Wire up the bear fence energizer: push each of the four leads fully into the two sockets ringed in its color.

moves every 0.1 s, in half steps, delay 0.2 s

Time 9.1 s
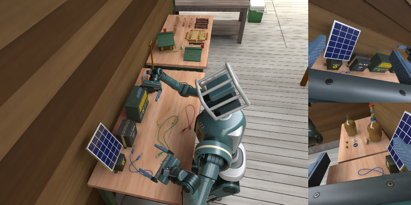C544 R467725493468516407405500532110e531772561 L473707382423509563557466574110e516776334

B504507503
B504506502
B503506502
B503505502
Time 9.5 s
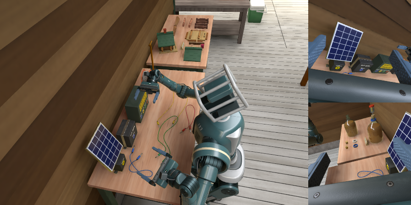C544 R464725490469516406405500531110e527772558 L471707379423509563557466575110e514776331

B503504501
B502504501
B501503501
B501502501
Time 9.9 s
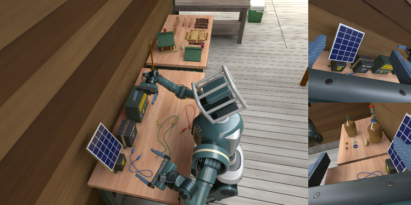C544 R462725488469516406405500531110e525772556 L470707377422509562556466575110e513776329

hold
hold
hold
hold
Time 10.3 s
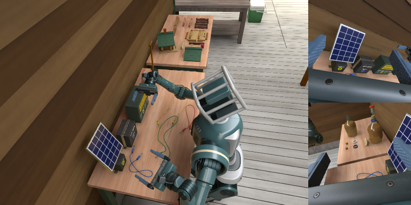C544 R461725487470516406405500531110e524772555 L469707376422509562556466575110e513776328

hold
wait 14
L493514519496506500460
L486532542488514501460
L477550565482522500460
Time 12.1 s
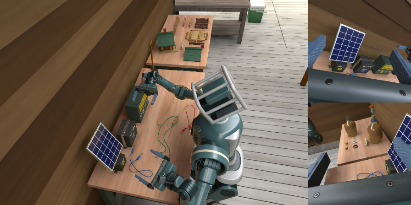C544 R461725487470516406405500531110e524772555 L469707376422509562556466575110e513776328

L473560578478528500460
L470564583476530499460
L469568585475530501461
L470568583475530501500
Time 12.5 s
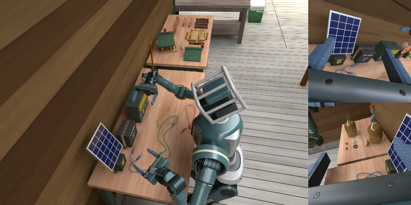C544 R461725487470516406405500531110e524772555 L464719391434519573569476568078e513779330

L471566582476530499500
L470566583478530500500
L471566582477530502500
L470566579475530501500e448468515
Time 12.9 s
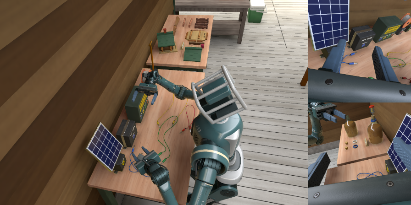C544 R461725487470516406405500531110e524772555 L457733409452534581583488554044e511776328

L469564576476528499500e431492540
L472566575478528500500
L473572573475530501500
L477578565475530501500
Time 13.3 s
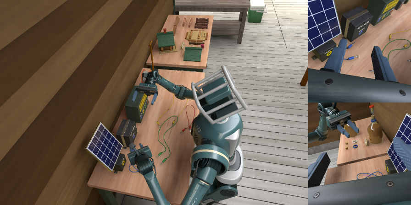C544 R461725487470516406405500531110e524772555 L450748427470548582593496536044e500770332

L481584556475528501500
L484594546475528501500
L486600538475530501500
L489602532477530502500
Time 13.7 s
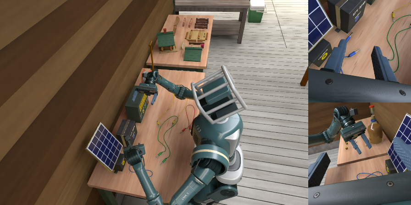C544 R461725487470516406405500531110e524772555 L446766440488563576599501515044e488774346

L490604529477528502500
L490604529476528499500
L490600529476528499500
L491584522479524501500
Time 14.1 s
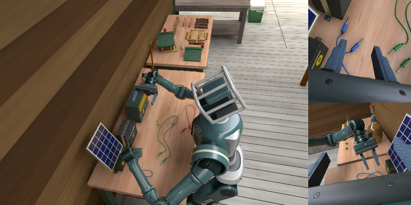C544 R461725487470516406405500531110e524772555 L443789447504576565600502492044e483778356

L495562515486518502500
L496534507491510500500
L498512504
hold
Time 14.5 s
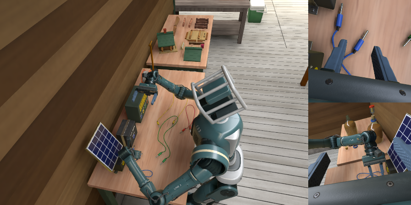C544 R461725487470516406405500531110e524772555 L441805452513584552597500475044e480780366

hold
L508516502502498501504
L515534505
L519548507
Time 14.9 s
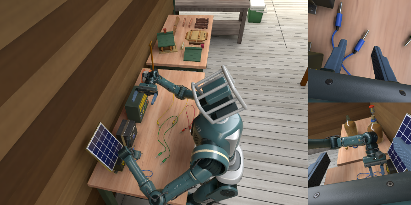C544 R461725487470516406405500531110e524772555 L441806452514584552597500475044e479780368

L519550507
L513544504499500502500
L504530502e512518504
L500518500e507514504
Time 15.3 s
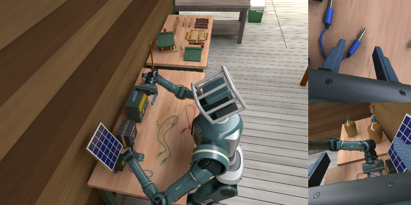C544 R461725487470516406405500531110e524772555 L445816454513584552597500476048e482784366

L500514500e504506500
L500512500
L500512500
hold
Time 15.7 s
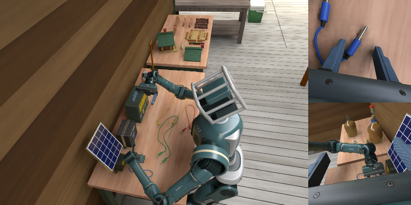C544 R461725487470516406405500531110e524772555 L445820454512584552597501476048e484787367

hold
L500508500500500500460
L500504500500500500460
L498502499499498502460
L500502500499498502465
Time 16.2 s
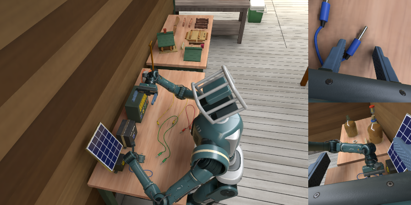C544 R461725487470516406405500531110e524772555 L445820454513584552597500476044e484787367

hold
hold
hold
hold
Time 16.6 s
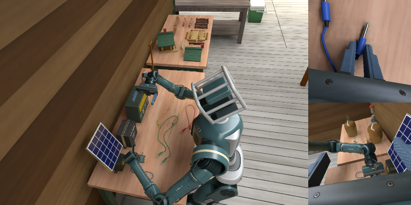C544 R461725487470516406405500531110e524772555 L445820454512584552597501476013e484787366

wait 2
L498486504500494500500
L497468505500486500500
L497458510500476500500
L498458513500468500500
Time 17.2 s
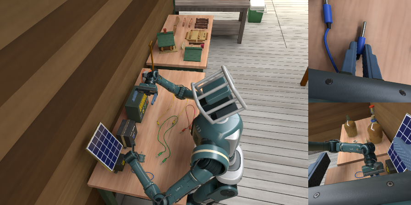C544 R461725487470516406405500531110e524772555 L445818454510584553598501480012e484786366

L498458513500462500500
L498460513500462500500
L498466517500462500500
L498472521500462500500
